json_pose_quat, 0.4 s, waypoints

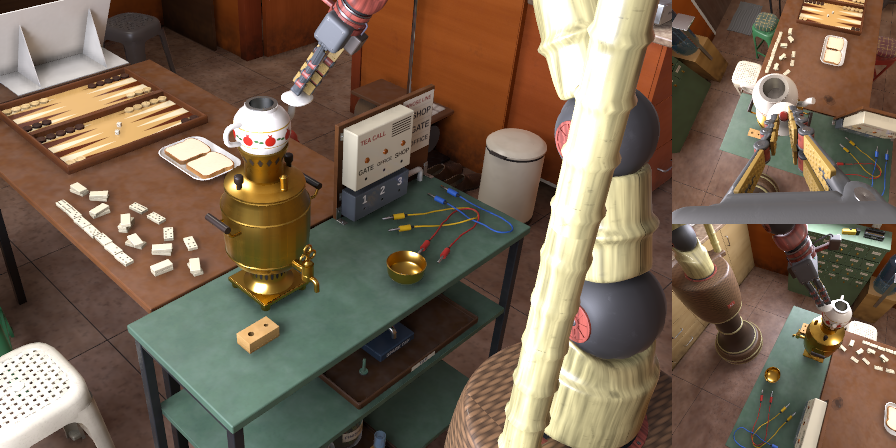R 766 33 521, 46 27 -85, 51 -86 0, 14. Camera -384 671 1125, 69 -43 -58, -52 -85 2
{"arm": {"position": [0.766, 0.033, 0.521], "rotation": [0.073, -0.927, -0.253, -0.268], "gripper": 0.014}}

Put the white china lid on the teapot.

{"arm": {"position": [0.786, 0.069, 0.525], "rotation": [0.072, -0.928, -0.248, -0.269], "gripper": 0.006}}
